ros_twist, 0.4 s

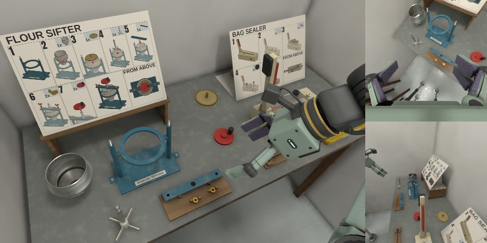R 503 33 363, 45 38 -81, 43 -89 -18, 120. Base. Camera 369 291 756, 50 -42 -76, -60 -80 4

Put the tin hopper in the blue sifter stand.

twist: {linear: {x: 0.000, y: 0.000, z: 0.000}, angular: {x: 0.00, y: 0.00, z: 0.00}}
gripper: {position: 0.120}
cmd_vel: {linear: {x: 0.070, y: 0.008}, angular: {z: 0.000}}
